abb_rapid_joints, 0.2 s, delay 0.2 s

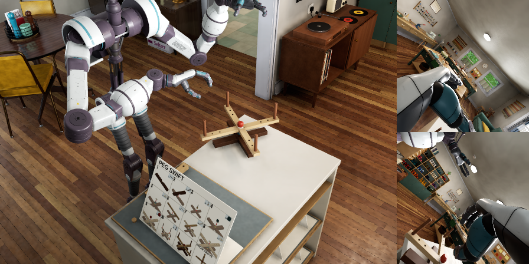R joints 76 41 -90 137 -8 -48 59, 508 122 283, 59 39 -71, 30 71 64, 61, tips 21 17 153, 33 98 155, 10 98 154. L joints 17 38 47 131 68 -71 79, 518 488 562, 68 -72 -12, -73 -68 -2, 119, tips 21 14 152, 30 -130 154, 6 -130 154. Torso joints 553. Base. Camera 1613 -1044 1329, -54 55 -64, 74 67 -6
T_ROB_R: MoveAbsJ [76.2,41.5,-89.8,137.2,-7.6,-48.0,59.3], vmax, fine, tool0;
T_ROB_R: g_MoveTo 60.5;
T_ROB_R: Set_thumb [21.2,17.3,153.2];
T_ROB_R: Set_index [33.4,98.2,154.6];
T_ROB_R: Set_middle [9.5,98.2,154.4];
T_ROB_L: MoveAbsJ [17.0,38.3,47.2,131.0,68.4,-70.9,78.9], vmax, fine, tool0;
T_ROB_L: g_MoveTo 119.0;
T_ROB_L: Set_thumb [21.4,13.5,151.9];
T_ROB_L: Set_index [29.9,-129.6,153.6];
T_ROB_L: Set_middle [5.8,-130.1,154.5];
Set_torso [552.7];
Set_base [0.0,0.0,0.0];

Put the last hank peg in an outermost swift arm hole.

Stop;
